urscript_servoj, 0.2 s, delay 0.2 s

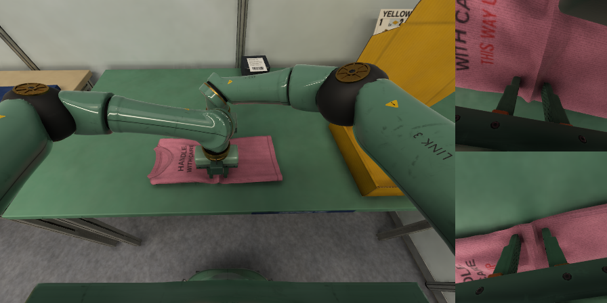R joints 98 -5 -117 57 -99 78 36, 552 27 16, 1 0 -100, 3 -100 0, 34. L joints 91 17 -104 101 105 -91 117, 426 29 16, 0 0 -100, 4 -100 0, 34. Torso joints 277. Base. Head 0 54. Camera 163 0 502, 58 0 -81, 0 -100 0
servoj([1.7097, -0.0841, -2.0405, 0.9940, -1.7249, 1.3646, 0.6217]) # right
rq_move(176) # right
servoj([1.5891, 0.2895, -1.8154, 1.7704, 1.8254, -1.5803, 2.0337]) # left
rq_move(177) # left
set_torso([0.277])
set_base([0.000, 0.000, 0.0000])
set_head([-0.0018, 0.9491])

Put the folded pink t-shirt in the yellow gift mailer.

servoj([1.7040, -0.0839, -2.0422, 0.9895, -1.7257, 1.3606, 0.6199]) # right
rq_move(188) # right
servoj([1.5835, 0.2924, -1.8179, 1.7703, 1.8174, -1.5761, 2.0311]) # left
rq_move(186) # left
set_head([-0.0048, 0.9477])
